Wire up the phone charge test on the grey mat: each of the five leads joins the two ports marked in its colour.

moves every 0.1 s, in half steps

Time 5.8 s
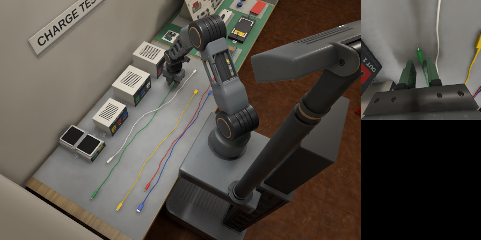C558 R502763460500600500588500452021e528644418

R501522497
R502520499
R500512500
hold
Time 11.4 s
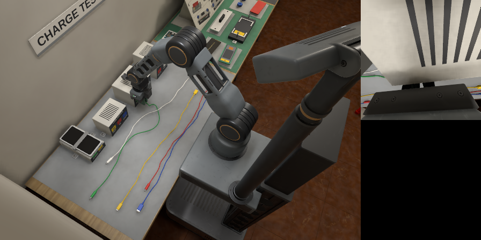C558 R466758428501600499547500588009e510642399

R499500503
R502500499
R502500499
hold
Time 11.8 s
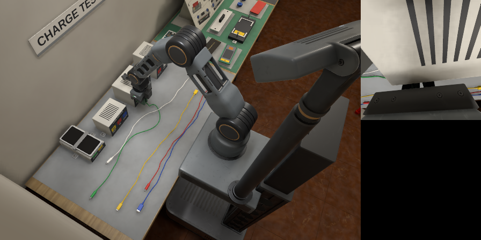C558 R466758428500600500547500588009e511641399

hold
hold
R502500499500500500514
hold
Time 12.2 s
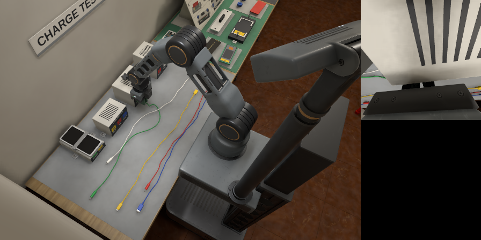C558 R466758428500600500547500588009e511641399

hold
hold
R500498500
R509486495
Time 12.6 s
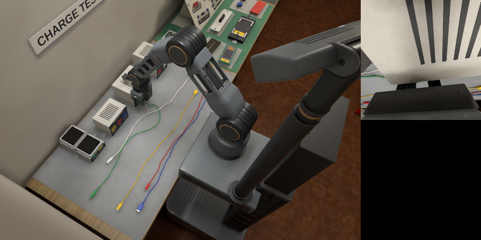C558 R467758428500600500547500588023e511641399

R520466486500500500517
R531444469
R537430450
R530434425500488500500
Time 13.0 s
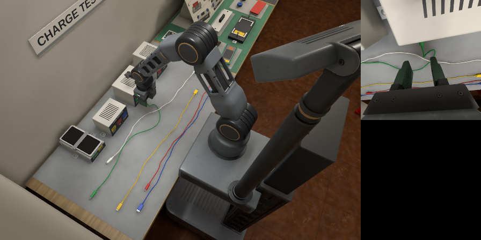C558 R473746421500600500547500588040e519631392

R516452406500470500500
R499474396499454498500
R483492393497446499500
R466502393498442501500
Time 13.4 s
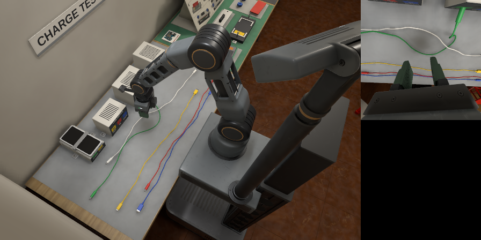C558 R473739399500600500518500598040e525625380

R456504395500442500500
R444502401500442500500
R432502410497442499500
R422504418497442499500
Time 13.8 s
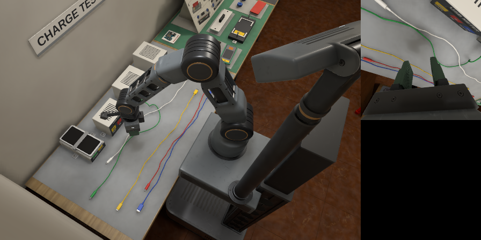C558 R461740378500600500474500597040e518628372

R416508425500442500500
R417524433501442502500
R424544441498442501500
R445560456498450501500
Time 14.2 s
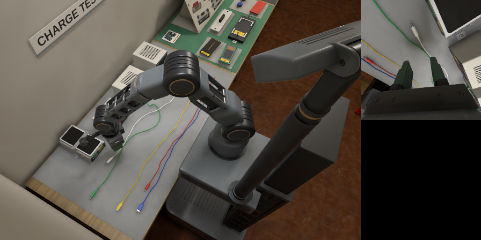C558 R445743365500600500440500580040e505637366

R466570472500460500500
R482560487501476502500
R492544496499490503500
R500524500
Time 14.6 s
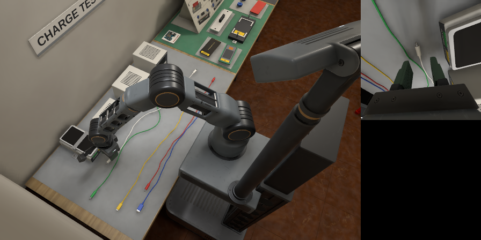C558 R438757360500600500421500562040e497646363

R500510500
R500502500500500500500
hold
R500500500500500500477
R500506500
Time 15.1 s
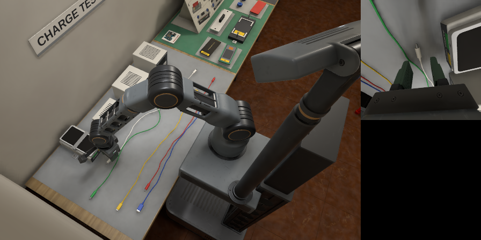C558 R438759360500600500421500561040e496647363

R500514500
R500520500
R501520502
R501520502
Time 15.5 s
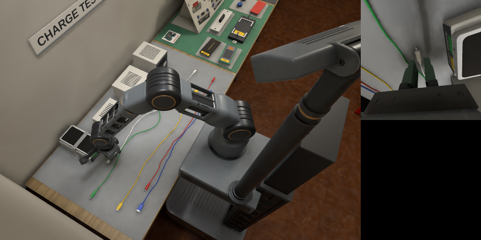C558 R438763360500600500421500561017e495649363

R502520499
R502520499
R500518500
R500512500
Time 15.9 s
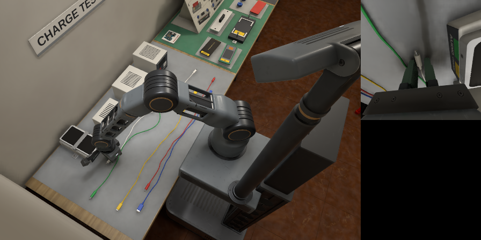C558 R439767360500600500421500561017e493651363

R500506500500500500483
hold
hold
hold
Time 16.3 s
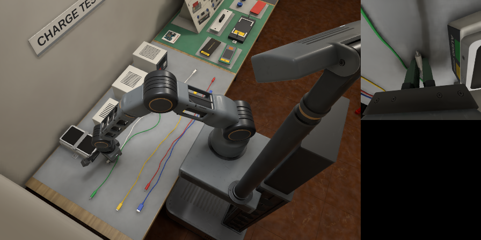C558 R439767360500600500421500561010e493652363

hold
hold
R509484514
R523464528500502500500
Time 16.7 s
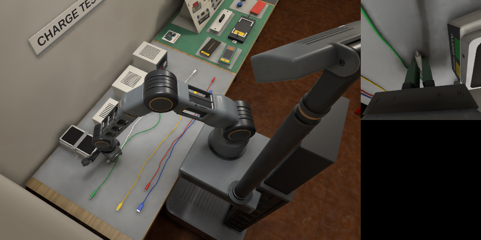C558 R439766361500600500421500561009e494650364

R538448545500512500500
R551444562500526500500
R562452575499536498500
R570464583499540498500
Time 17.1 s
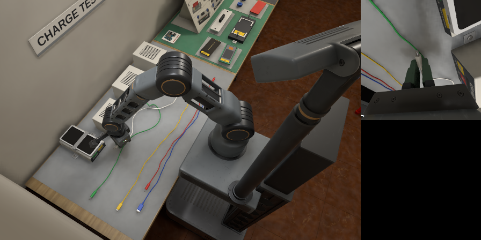C558 R450755373499600499433500574009e504639371

R571476587502542499500
R572484588502544499500
R572492588499542498500
R573498588499542498500
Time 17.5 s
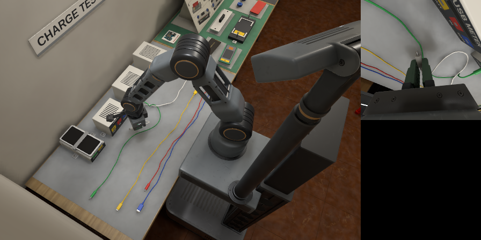C558 R464751390499600499457500590009e514631380

R574500590502544499500
R574500590502544499500
R572500590502542499500
R570500591501542497500
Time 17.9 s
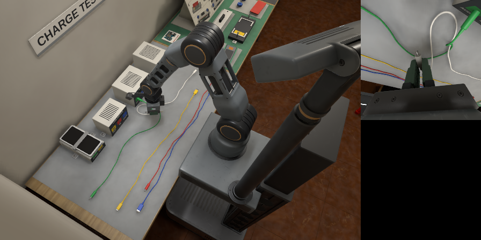C558 R481751409499600499489500599009e522629389

R566500595499542498500
R559502595500542500500
R543504591502538499500
R518504583502534499500
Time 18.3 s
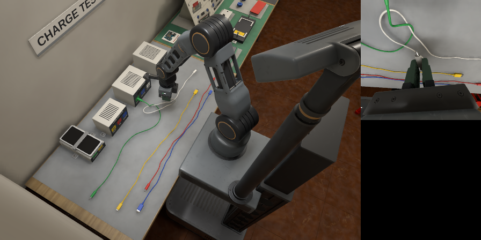C558 R496751432499600499524501597009e528630398

R482506566501530497500
R453510552501528497500
R438518540500524500500
R439524531501518502500
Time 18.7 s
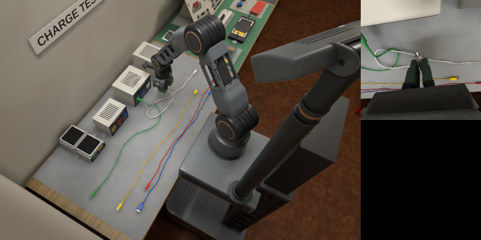C558 R488753444500600499544500590009e523636406

R455524523
R471520515
R486510507
hold
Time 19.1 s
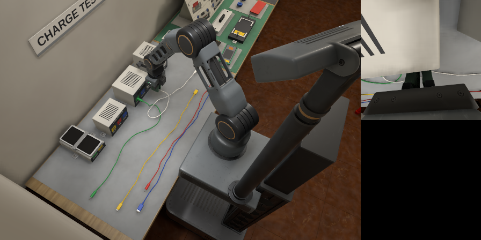C558 R481758448500600500547500588009e518642409

R499500498
hold
hold
hold
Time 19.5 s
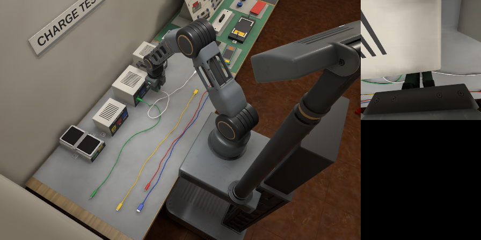C558 R481758448500600500547500588009e518642409

hold
R500500500500502500500
R498500501
R494500502
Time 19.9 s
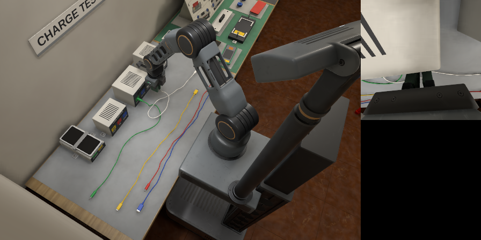C558 R481758448500600500548500588009e518642409

R493500505
R491500505
R491500504
R491500504
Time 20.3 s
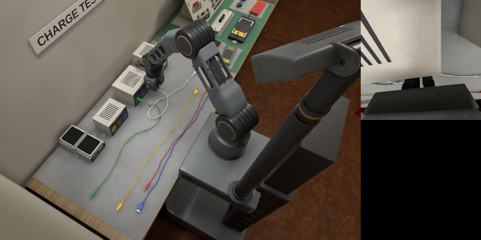C558 R479758448500600500548500588009e517643409

R489500506
R488500509
R486500509
R485500510
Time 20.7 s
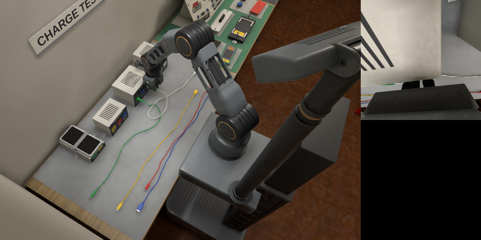C558 R478757449501600499547500588009e517644410

R483502511
R483502511
R483502511
hold
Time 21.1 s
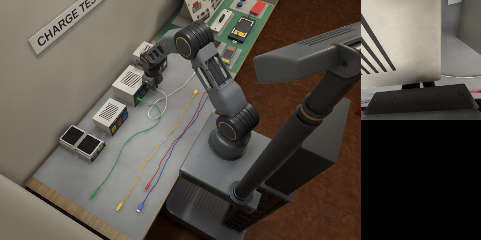C558 R478757449501600499548500588009e516644410

R486502509
R490502508
R493502505
R499502503
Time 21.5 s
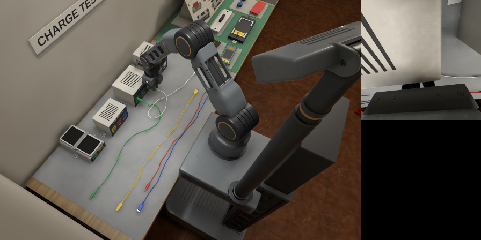C558 R478757449501600499548500588009e516644410

R501502502
hold
hold
R498500501500500500514
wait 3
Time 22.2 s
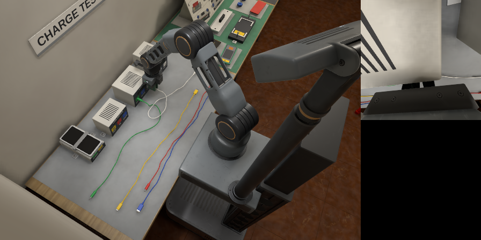C558 R478757449500600500547500588009e517644409

hold
hold
R507490495
R517472487
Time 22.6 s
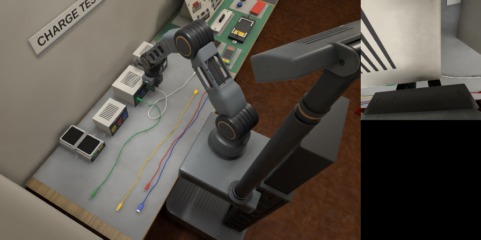C558 R478757449500600500547500588023e517643409

R525452469500500500517
R528436445
R520436422500496500500
R507450405500486500500
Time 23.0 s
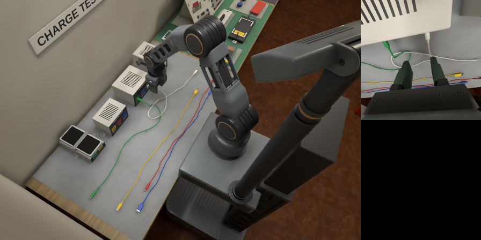C558 R483746440500600500547500588040e525631398

R493468396499476498500
R482482389499466498500
R473492388498460501500
R467500390498460501500
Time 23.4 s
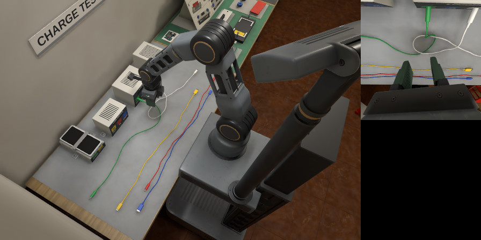C558 R480739417500600501528499596040e528625385

R463504390498460501500
R459502390500458500500
R456502393500458500500
R452502396497460499500
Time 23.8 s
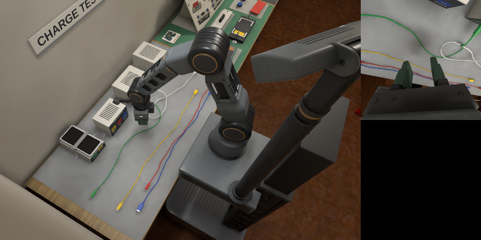C558 R471740390500600501493499600040e524625376

R448502396497460499500
R444502397498458501500
R441502398498458501500
R439502401498460501500
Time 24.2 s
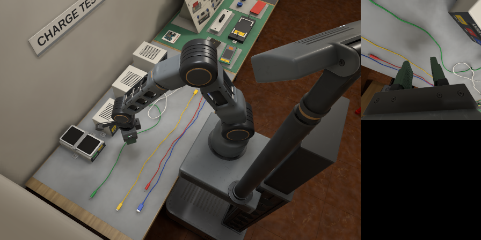C558 R460740371500600500467500594040e517628368

R438502402500460500500
R434504403500460500500
R433510406498460501500
R435518407498458501500
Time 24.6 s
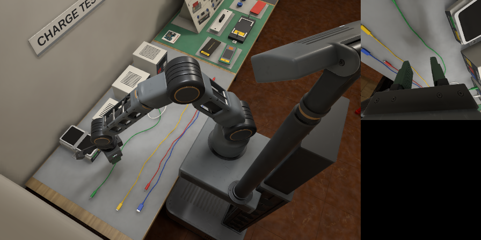C558 R444741348500600500437500578040e508636359

R438532410498460501500
R442546415499460503500
R454554428501466502500
R466558442500476500500
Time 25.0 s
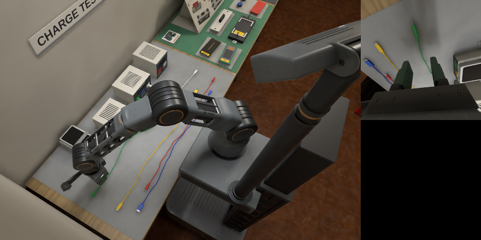C558 R432750330500600500417500556040e497649349

R476552460498484501500
R485540476
R491524488
hold
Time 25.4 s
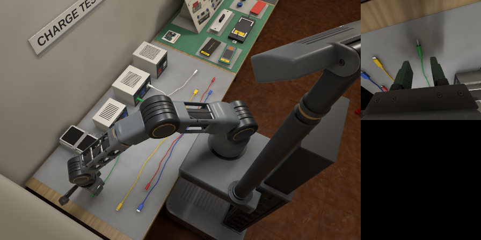C558 R428758324500600500414500550040e493658345

hold
hold
R500522500500500500480
R500542500
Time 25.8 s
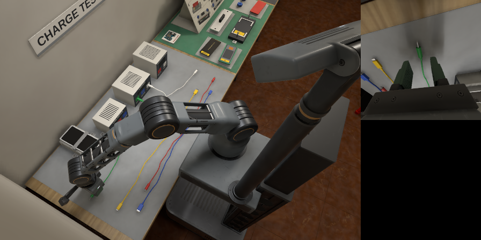C558 R428760324500600500414500551040e492659345

R500544500
R500534500
R500518500
hold
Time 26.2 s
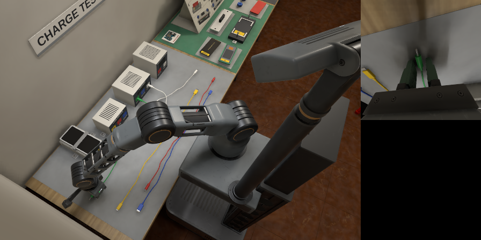C558 R428768324500600500414500551020e490663345

hold
R500504500500500500479
hold
hold
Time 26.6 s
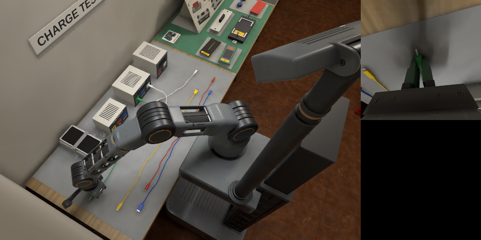C558 R428768323500600500414500551010e490664344

hold
hold
hold
R502488512500504500500
R505474524500510500500
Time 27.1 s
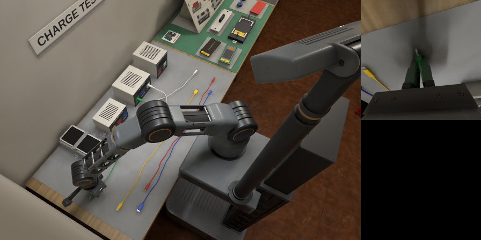C558 R428766325500600500415500552009e490663345

R506466528500528500500
R508468527500546500500
R507474525500554500500
R506476528500556500500
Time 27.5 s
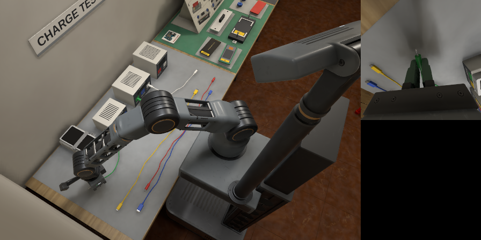C558 R430759331500600500438500579009e493656348

R507478529500554500500
R507480531500554500500
R507484531500554500500
R508488533499554498500
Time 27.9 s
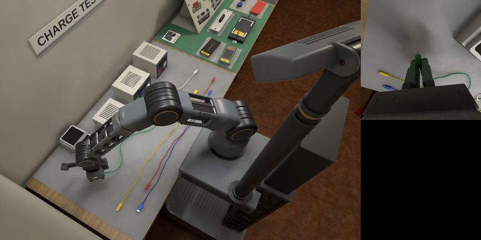C558 R432755338500600500476500597009e495651352

R509492535499554498500
R507496536500554500500
R507498536500556500500
R507502536500554500500
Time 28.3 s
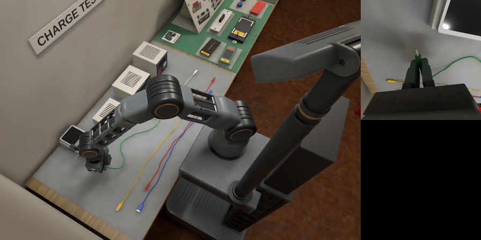C558 R433755346500600500518500598009e496648356

R503504537500554500500
R499508537500550500500
R494512530500532500500
R493516522500514500500
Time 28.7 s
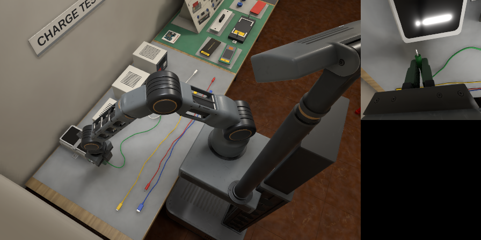C558 R433757353500600500547500589009e495649360

R493510511
hold
R500500500
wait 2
R499500503
